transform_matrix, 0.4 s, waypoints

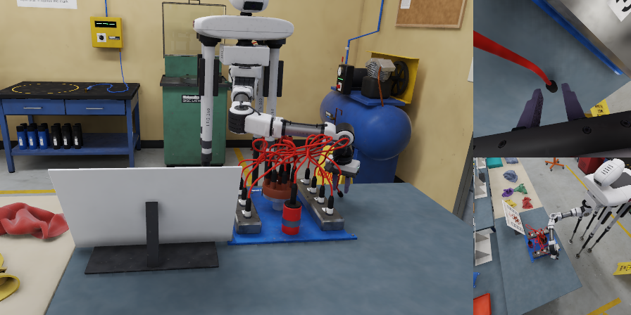R 695 295 47, -19 16 -97, -65 -76 0, 32. Base. Camera 1907 -282 605, -93 14 -33, 14 99 4
matrix: 0.732 -0.655 -0.187 0.695 -0.636 -0.756 0.157 0.295 -0.244 0.004 -0.970 0.047; gripper: 0.032
base: 0.000 0.000 0.000

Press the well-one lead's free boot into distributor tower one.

matrix: 0.729 -0.654 -0.200 0.693 -0.631 -0.756 0.173 0.296 -0.264 0.000 -0.964 0.025; gripper: 0.000
